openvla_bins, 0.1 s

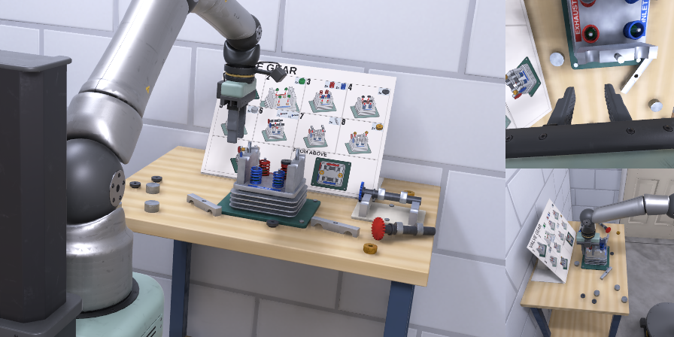R -37 -73 1602, -8 95 29, -27 26 -93, 40. Camera 545, 8 -95 -29

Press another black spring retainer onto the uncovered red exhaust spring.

110 131 136 128 128 128 92
